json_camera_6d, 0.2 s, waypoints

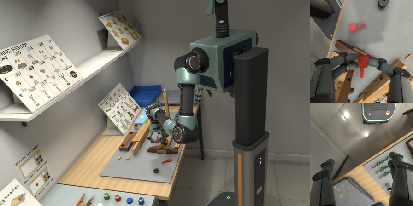R 366 -34 1901, 15 89 42, -77 37 -51, 126, tips 0 -75 146, 12 74 147, -12 74 147. L 27 236 1555, 16 87 47, -98 21 -6, 18, tips 0 21 131, 12 -14 130, -12 -14 130. Base. Camera 992, -15 -89 -42
{"right": {"position": [0.366, -0.034, 1.901], "rotation": [0.617, 0.249, -0.746, -0.772, 0.374, -0.514], "gripper": 0.126, "thumb": [0.000, -0.075, 0.146], "index": [0.012, 0.074, 0.147], "middle": [-0.012, 0.074, 0.147]}, "left": {"position": [0.027, 0.236, 1.555], "rotation": [0.151, 0.446, -0.882, -0.975, 0.213, -0.060], "gripper": 0.018, "thumb": [0.000, 0.021, 0.131], "index": [0.012, -0.014, 0.130], "middle": [-0.012, -0.014, 0.130]}, "base": [0.000, 0.000, 0.000]}

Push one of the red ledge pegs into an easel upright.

{"right": {"position": [0.366, -0.034, 1.901], "rotation": [0.617, 0.249, -0.746, -0.772, 0.375, -0.514], "gripper": 0.126, "thumb": [0.000, -0.075, 0.146], "index": [0.012, 0.074, 0.147], "middle": [-0.012, 0.074, 0.147]}, "left": {"position": [0.027, 0.239, 1.563], "rotation": [-0.011, 0.482, -0.876, -0.986, 0.140, 0.089], "gripper": 0.003, "thumb": [0.000, 0.016, 0.129], "index": [0.012, -0.010, 0.129], "middle": [-0.012, -0.010, 0.128]}, "base": [0.000, 0.000, 0.000]}
